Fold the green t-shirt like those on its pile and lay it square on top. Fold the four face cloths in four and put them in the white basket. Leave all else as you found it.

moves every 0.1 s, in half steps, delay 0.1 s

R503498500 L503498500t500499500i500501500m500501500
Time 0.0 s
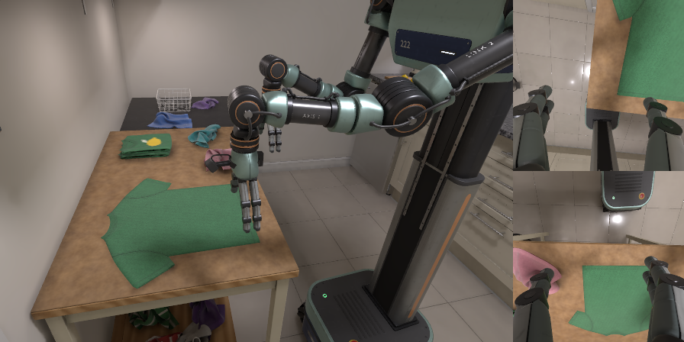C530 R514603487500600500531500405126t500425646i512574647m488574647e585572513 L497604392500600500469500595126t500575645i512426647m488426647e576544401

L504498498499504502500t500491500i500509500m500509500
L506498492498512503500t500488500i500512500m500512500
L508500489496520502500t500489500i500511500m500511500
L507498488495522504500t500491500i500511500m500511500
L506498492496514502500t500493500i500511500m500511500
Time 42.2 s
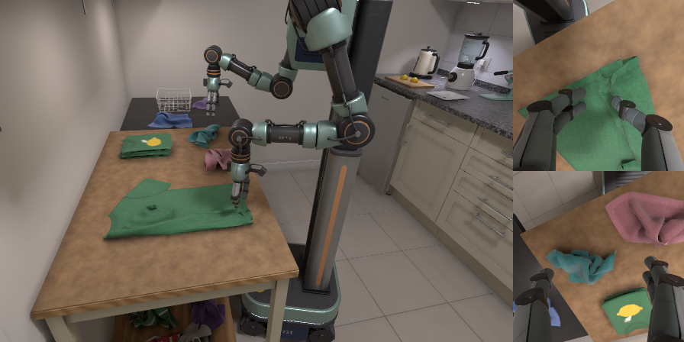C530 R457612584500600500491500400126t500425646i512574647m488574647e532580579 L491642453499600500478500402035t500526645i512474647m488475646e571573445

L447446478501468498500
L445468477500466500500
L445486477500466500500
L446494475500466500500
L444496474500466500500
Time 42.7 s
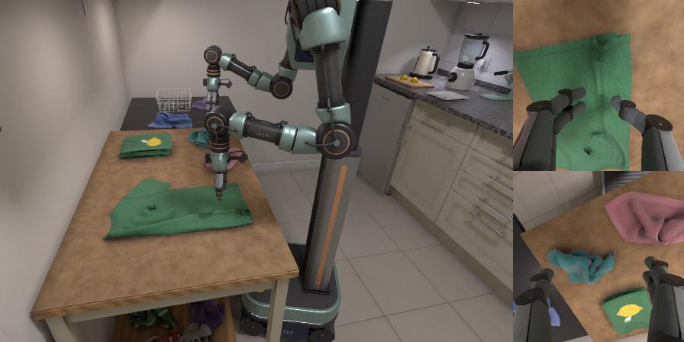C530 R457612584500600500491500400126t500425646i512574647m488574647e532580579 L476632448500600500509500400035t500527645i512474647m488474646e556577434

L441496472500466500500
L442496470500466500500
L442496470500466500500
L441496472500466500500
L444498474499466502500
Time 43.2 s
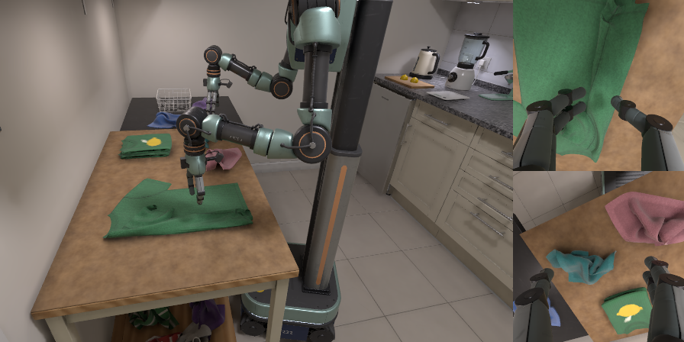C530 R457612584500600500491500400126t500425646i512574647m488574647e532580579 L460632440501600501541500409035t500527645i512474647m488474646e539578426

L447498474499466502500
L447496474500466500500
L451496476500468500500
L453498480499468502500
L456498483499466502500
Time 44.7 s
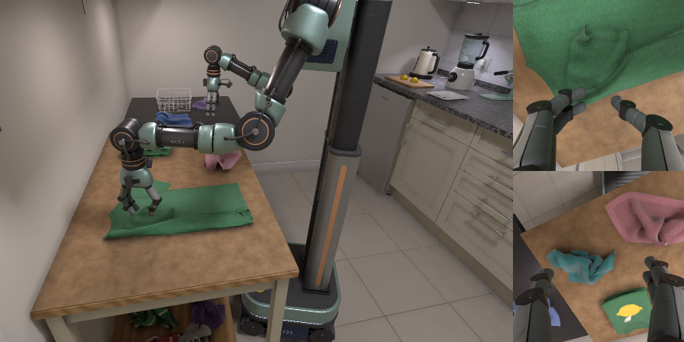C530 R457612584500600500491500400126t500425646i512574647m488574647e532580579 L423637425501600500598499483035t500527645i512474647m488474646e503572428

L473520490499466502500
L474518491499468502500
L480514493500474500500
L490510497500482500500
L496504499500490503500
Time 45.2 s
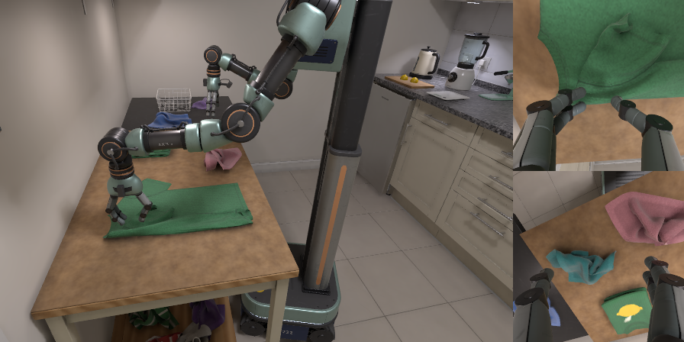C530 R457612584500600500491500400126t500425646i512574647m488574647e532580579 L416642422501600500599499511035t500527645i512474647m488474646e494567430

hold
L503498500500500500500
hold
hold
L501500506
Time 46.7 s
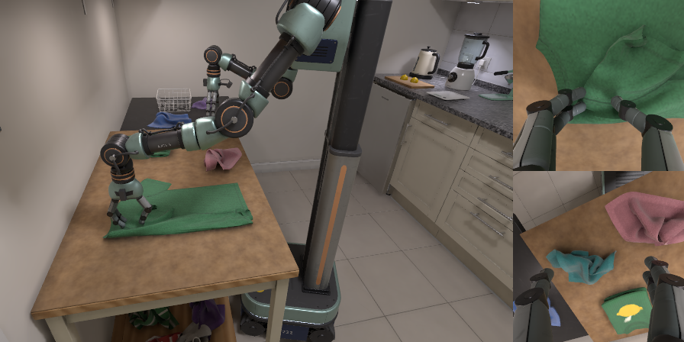C530 R457612584500600500491500400126t500425646i512574647m488574647e532580579 L414649427500600500599500514035t500527645i512474647m488474646e490566435

L503508492
L505504486
L506498482
L507496480
L507498483
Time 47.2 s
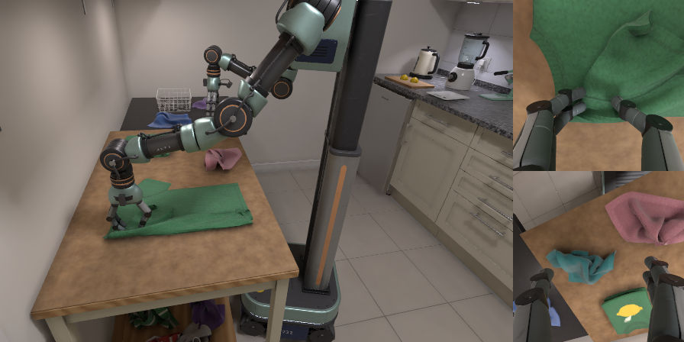C530 R457612584500600500491500400126t500425646i512574647m488574647e532580579 L414651424500600500599500514035t500527645i512474647m488474646e489565434

L507498483
L506498482
L506496482
L506496482
L506498485
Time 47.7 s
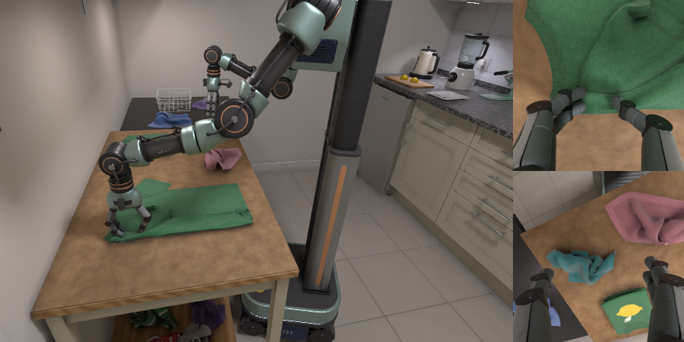C530 R457612584500600500491500400126t500425646i512574647m488574647e532580579 L415651419500600500599500514035t500527645i512474647m488474646e490565431

L504498491
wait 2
L503496500
hold
L503498500
hold
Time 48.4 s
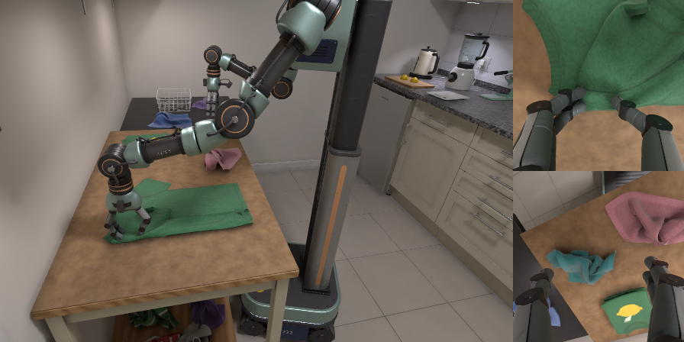C530 R457612584500600500491500400126t500425646i512574647m488574647e532580579 L416651417500600500599500514035t500527645i512474647m488474646e490565430

L502498501
L501498506
L501498508
L501496513
L499496514
L499498514
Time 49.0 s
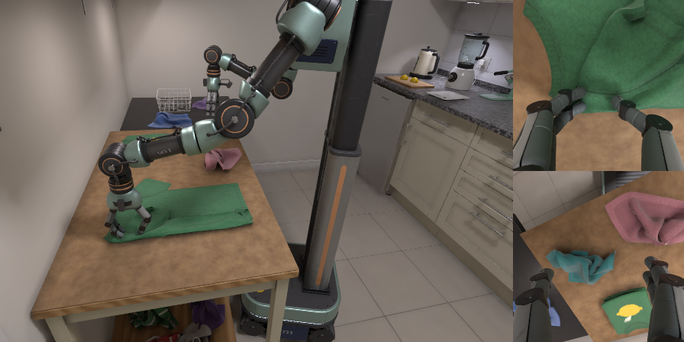C530 R457612584500600500491500400126t500425646i512574647m488574647e532580579 L416651419500600500599500514035t500527645i512474647m488474646e490565431

L499498512
L499496509
L501496506
hold
hold
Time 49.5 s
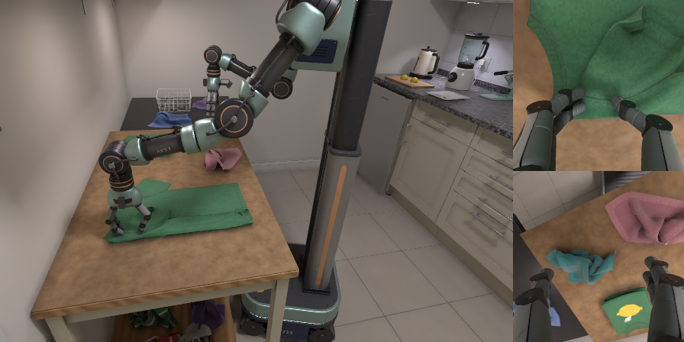C530 R457612584500600500491500400126t500425646i512574647m488574647e532580579 L415651421500600500599500514035t500527645i512474647m488474646e489565432

hold
L502480501
L500460503
L506444502500508500500
L512440501500516500500
L517444500500524500500
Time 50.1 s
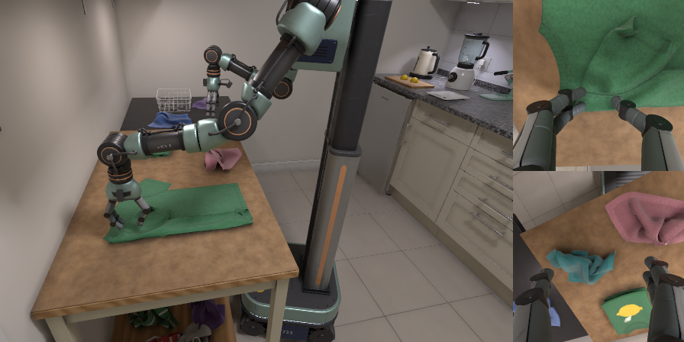C530 R457612584500600500491500400126t500425646i512574647m488574647e532580579 L415644421500600500599500512035t500527645i512474647m488474646e493567430

L525450496500530500500
L532458494501532498500
L536464494500534497500
L541468495498534499500
L541472495500532500500
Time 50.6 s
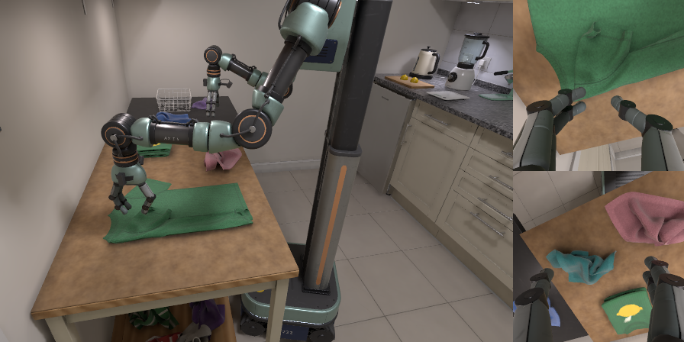C530 R457612584500600500491500400126t500425646i512574647m488574647e532580579 L422631420500600500599500484035t500527645i512474647m488474646e502570424

L539476494501532498500
L538480496501532498500
L536482494500532500500
L536482494500532500500
L535484496500532500500
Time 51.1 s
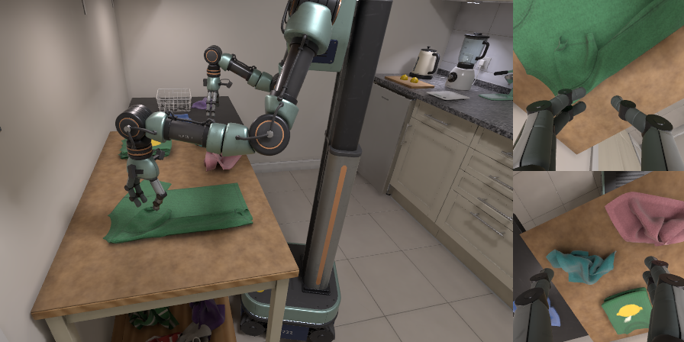C530 R457612584500600500491500400126t500425646i512574647m488574647e532580579 L432625419500600499589500454035t500527645i512474647m488474646e512570417

L535484496500532500500
L538486496501532498500
L538486496501534498500
L538488496500532500500
L538488496500532500500
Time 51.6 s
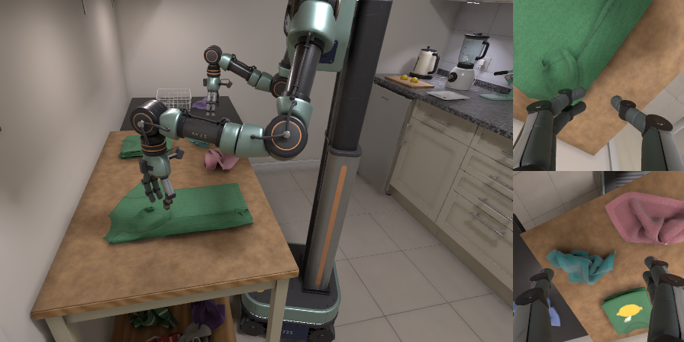C530 R457612584500600500491500400126t500425646i512574647m488574647e532580579 L442621417500600500570500429035t500527645i512474647m488474646e521568408

L538490496500532500500
L538492496500532500500
L540494497500532500500
L540494497501532498500
L532494496500526500500
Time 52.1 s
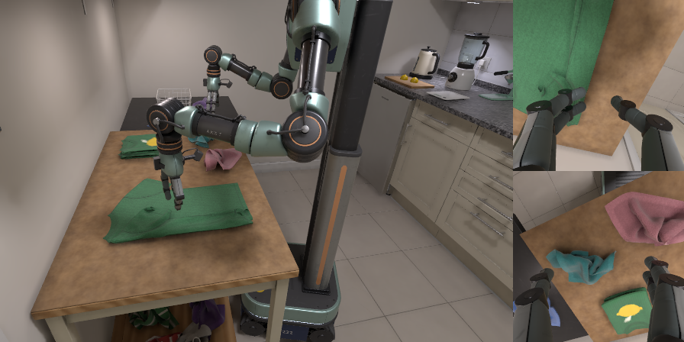C530 R457612584500600500491500400126t500425646i512574647m488574647e532580579 L452619416500600499545500411035t500527645i512474647m488474646e530562399

L522496497500518500500
L513498499
hold
L502498501500500500500
hold
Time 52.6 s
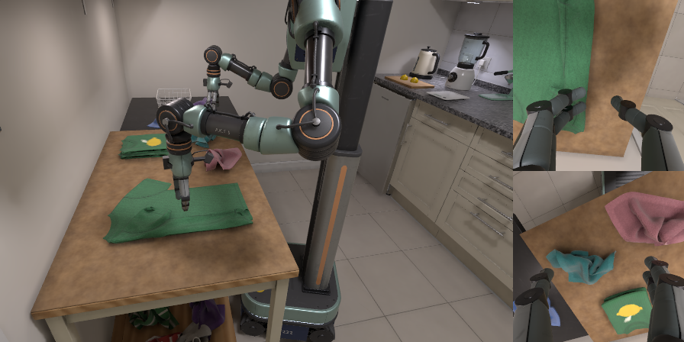C530 R457612584500600500491500400126t500425646i512574647m488574647e532580579 L457619415500600500532500405035t500527645i512474647m488474646e533558394

hold
L503498500 B500502505
B499506514
B498510524
B498514533
B497517542
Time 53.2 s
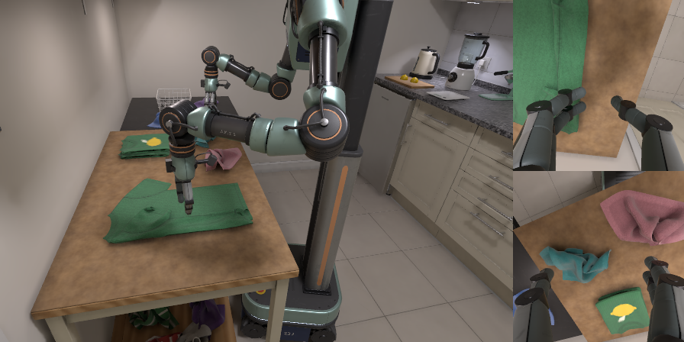C530 R454612578500600500495500400126t500425646i512574647m488574647e529580576 L461619410500600499536499407035t500527645i512474647m488474646e538557391

B496521550
B496524558
B495527564
B494528569
B494530574
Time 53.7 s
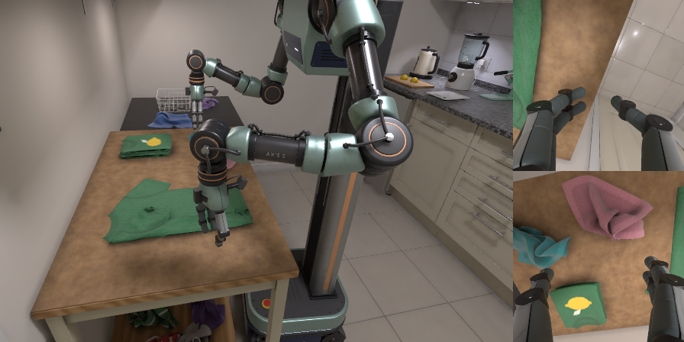C530 R444612544500600500515500401126t500425646i512574647m488574647e518580557 L484619380500600500554500416035t500527645i512474647m488474646e564557377

B494531577
B493533580
B493533580
B493532578
B493531578
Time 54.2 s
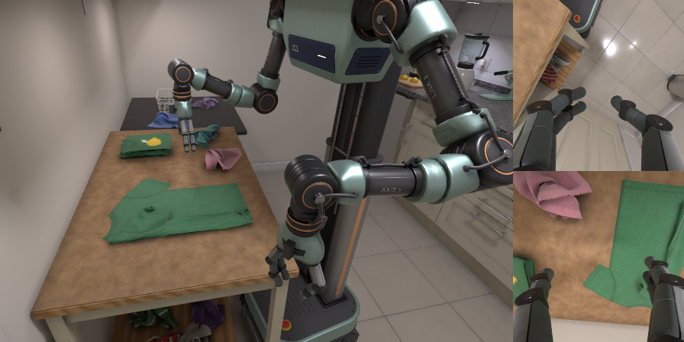C530 R442612492500600500543500410126t500425646i512574647m488574647e509580526 L528619347500600500576500435035t500527645i512474647m488474646e605557367

B494529572
B494528569
B495527564
B496523557
B496520549
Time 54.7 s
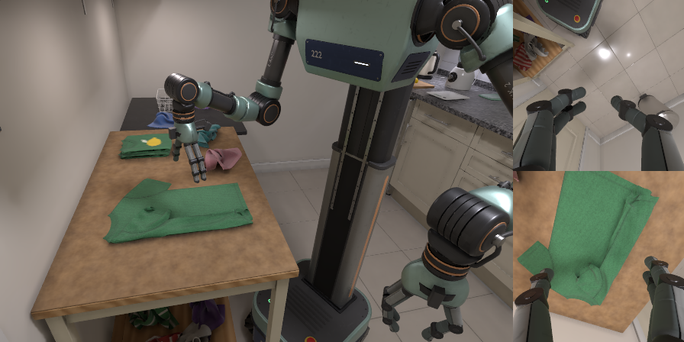C530 R455612445500600500566500425126t500425646i512574647m488574647e509580496 L577619329500600500591500458035t500527645i512474647m488474646e646557370

B497517542
B498514533
B499509523
B499505514
hold
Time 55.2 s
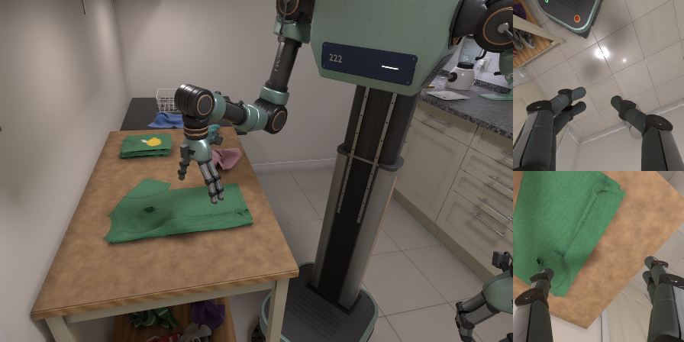C530 R466612421500600500576500435126t500425646i512574647m488574647e513580480 L605619325500600500596500472035t500527645i512474647m488474646e666557376

hold
hold
hold
hold
R490498517500502500500t500501500i500499500m500499500
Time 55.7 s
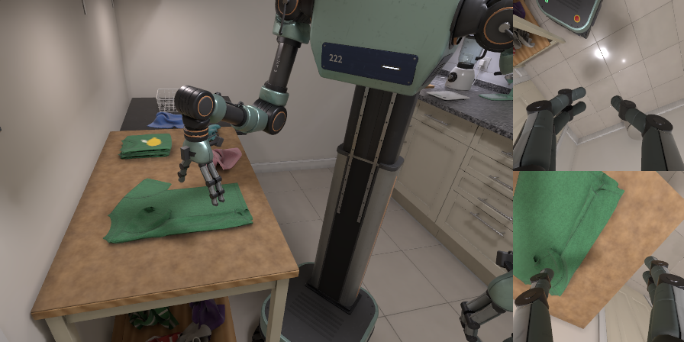C530 R467612420500600500577500436126t500425646i512574647m488574647e513580479 L606619325500600500596500473035t500527645i512474647m488474646e667557376

R475500534500506500500t500510500i500490500m500490500
R457502553500508500500t500512500i500488500m500488500
R446504567500510500500t500511500i500489500m500489500
R441506574500512500500t500508499i500490499m500490499
R442508572498512499500t500507500i500489500m500489500
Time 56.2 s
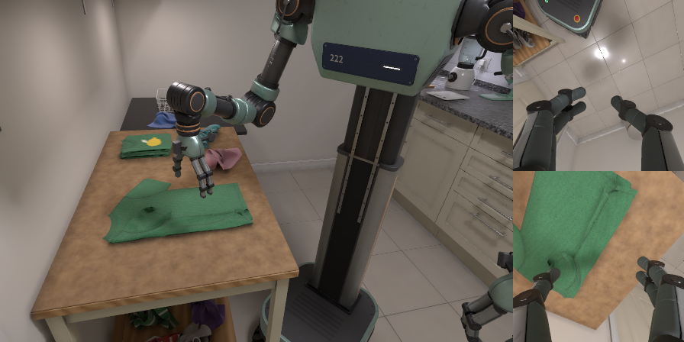C530 R458613430500600500573500432109t500436646i512562647m488562647e502577493 L606619325500600500596500473035t500527645i512474647m488474646e667557376

R444510570498512499500t500506500i500489500m500489500
R444512570500512500500t500506500i500488500m500488500
R444514570500512500500t500507500i500489500m500489500
R445516569500510500500t500507500i500489500m500489500
R444518570499512502500t500508500i500488500m500488500
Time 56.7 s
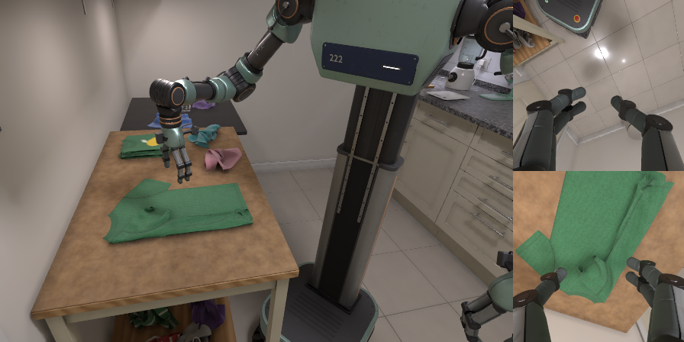C530 R443616449500600500565500424083t500446646i512546647m488546647e486563516 L606619325500600500596500473035t500527645i512474647m488474646e667557376

R445518569499512502500t500509500i500488500m500488500
R445520569502512501500t500509500i500488500m500488500
R446524567500512500500t500509500i500488500m500488500
R446530567500512500500t500509500i500493500m500493500
R451534563502510501500t500512500i500494500m500494500
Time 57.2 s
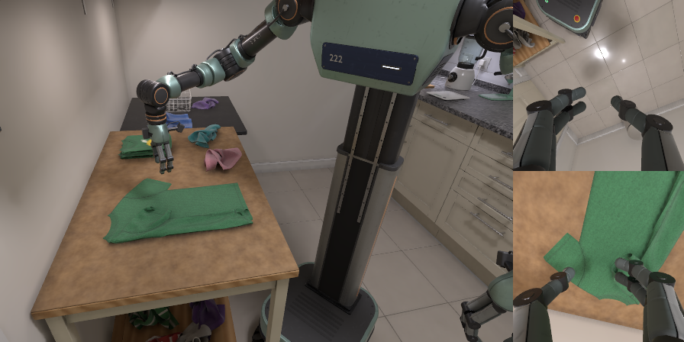C530 R427622468500600500556500417055t500458646i512530647m488530647e479549527 L606619325500600500596500473035t500527645i512474647m488474646e667557376

R450538562500510503500t500512500i500496500m500496500
R451540561499512502500t500512500
R454544560500512500500t500506498i500493498m500493498
R456544557502510501500t500503500i500499500m500499500
R464538546500508503500t500502500
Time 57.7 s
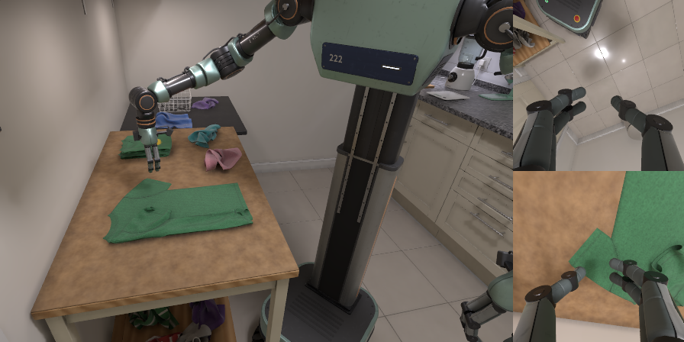C530 R413633485501600500546499411032t500474646i512523647m488523647e477550524 L606619325500600500596500473035t500527645i512474647m488474646e667557376

R474528533500506503500
R487514518
hold
R503498500500500500500
hold
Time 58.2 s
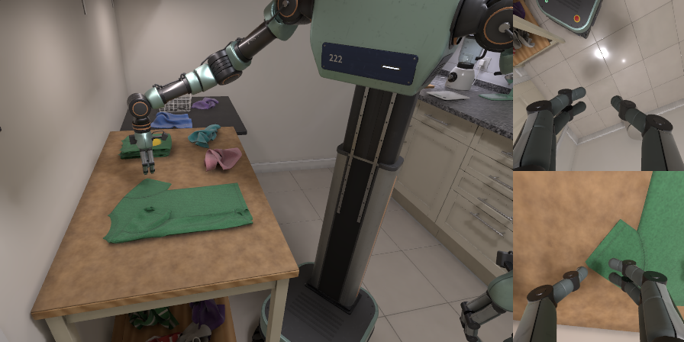C530 R406640493500600500542500409029t500476646i512522647m488522647e476552519 L606619325500600500596500473035t500527645i512474647m488474646e667557376

hold
R502498501
hold
R503496502
hold
R503496502
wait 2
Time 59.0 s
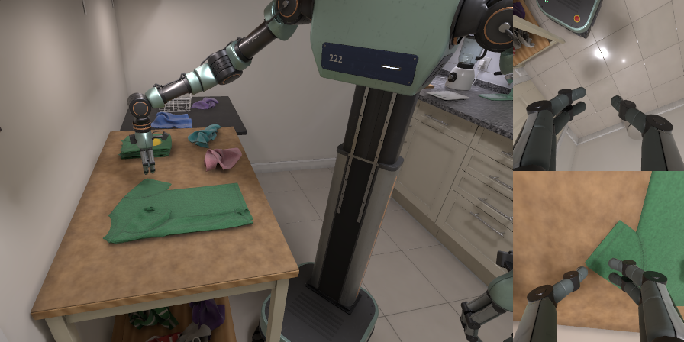C530 R407640493500600500542500409029t500476646i512522647m488522647e476552519 L606619325500600500596500473035t500527645i512474647m488474646e667557376

R500506503500502500500
R498514503
R496524505498502499500
R496530505497502500500
R495534506499504502500
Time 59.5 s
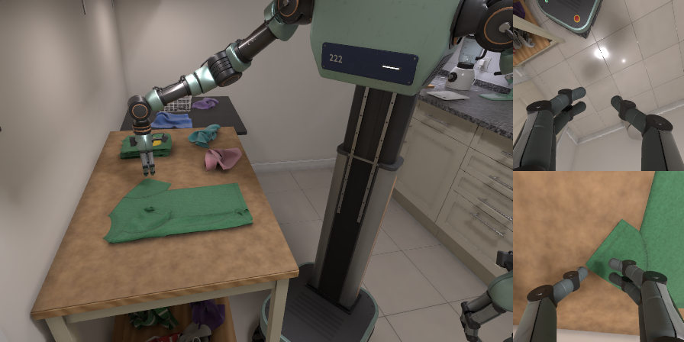C530 R406643493501600499541499409029t500476646i512522647m488522647e475554516 L606619325500600500596500473035t500527645i512474647m488474646e667557376

R497534508500504500500
R496526505
R500518503500502500500
hold
R502500501
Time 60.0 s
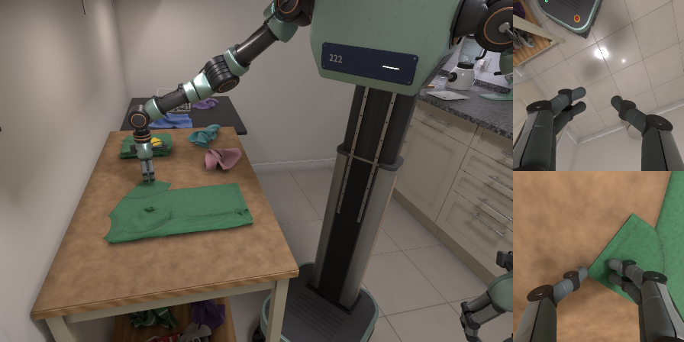C530 R405651495501600499538498408029t500476646i512522647m488522647e474556508 L606619325500600500596500473035t500527645i512474647m488474646e667557376

hold
hold
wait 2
R502500501
R502504501
R502504501
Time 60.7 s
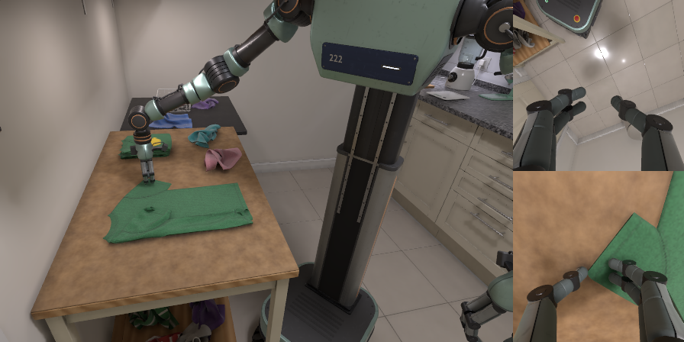C530 R405652495501600499538498408029t500476646i512522647m488522647e474556508 L606619325500600500596500473035t500527645i512474647m488474646e667557376

R502504501
R502504501i500501500m500501500
R502504501
R502504501500500500500
hold
Ri500502501m500502501
hold
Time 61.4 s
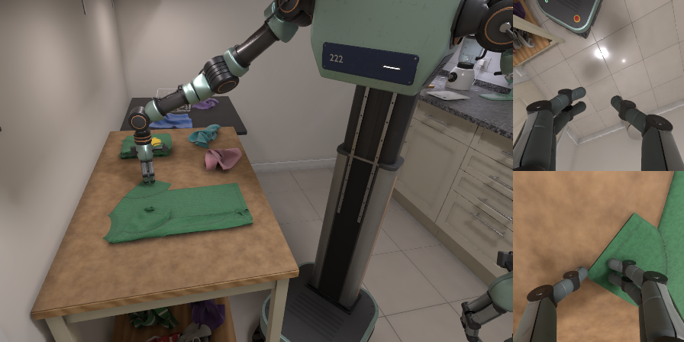C530 R405653494501600498538498408029t500476646i512522646m488522646e473556507 L606619325500600500596500473035t500527645i512474647m488474646e667558376

hold
Ri500503501m500503501
Rt500505500i500496501m500496501
R502504501i500496500m500496500
Rt500505500i500495500m500495500
Rt500505500i500495500m500495500
Rt500505500i500495500m500495500
Rt500505500i500495500m500495500
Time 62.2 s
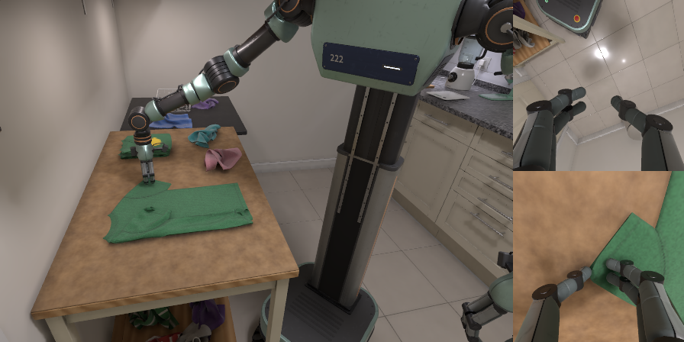C530 R405653494501600498539498408020t500482646i512519647m488519647e473556506 L606619325500600500596500473035t500527645i512474647m488474646e667558376

Rt500505500i500494500m500494500
Rt500505500
R500504507t500505500i500494500m500494500
Rt500505500i500497500m500499500
Rt500505500i500499499m500499499
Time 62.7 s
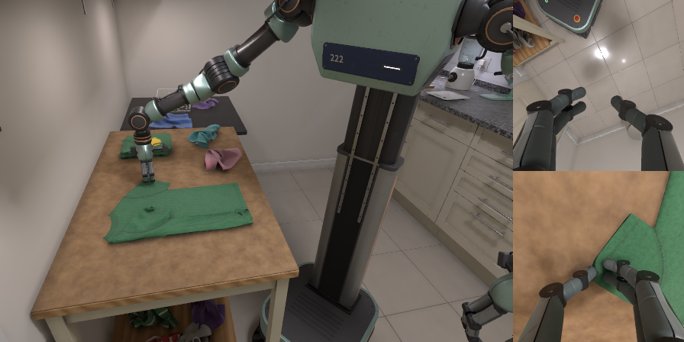C530 R405652494501600498539498408008t500489646i512515647m488515647e473556506 L606619325500600500596500473035t500527645i512474647m488474646e667558376

Rt500505500
R500504507t500505499
Rt500506500i500499500m500499500
Rt500504498i500496499m500496499
R501504506t500513493i500488496m500487496
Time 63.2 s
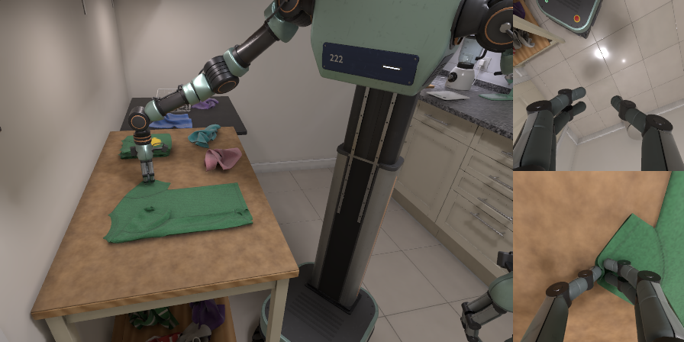C530 R405652494501600498538498408002t500496646i512516647m488517647e473556507 L606619325500600500596500473035t500527645i512474647m488474646e667557376

Rt500521486i500480492m500479492
Rt500522486i500479491m500478491
Rm500481491
R501504506t500519487
hold
hold
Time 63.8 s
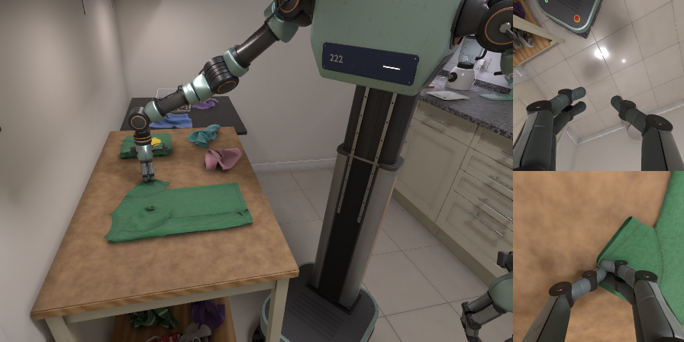C530 R405653494501600498538498408000t500502642i512511645m488512645e473556506 L606619325500600500596500473035t500527645i512474647m488474646e667557376

hold
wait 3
R501494506502500501500
R502480501504502501500
R502464494508502503500
R505452486509502504500
